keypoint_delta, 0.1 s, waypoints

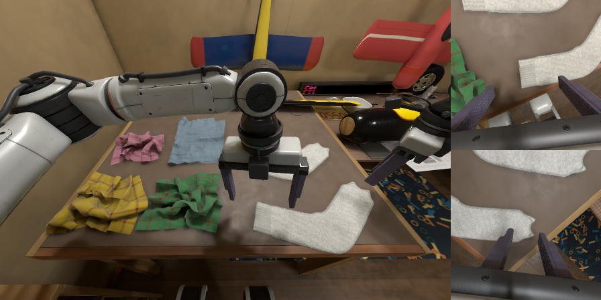R 432 356 254, 0 100 0, 79 0 61, 50. L 85 338 176, 16 98 -9, 96 -17 -22, 128. Base. Head 0 45. Camera 1222, 0 71 71, 100 0 0

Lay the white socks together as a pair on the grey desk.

R500498500500500501500500501 L517505486487512510486492517 B500500500 E501500
